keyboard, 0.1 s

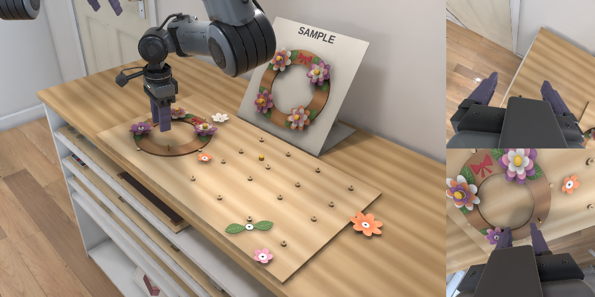R -161 537 897, -1 100 -2, 49 -1 -87, 40. L -410 390 1436, 22 89 39, 87 0 -49, 94. Base. Camera 612, 0 57 82, 100 0 0

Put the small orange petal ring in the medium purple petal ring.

R> d16 s10 e1
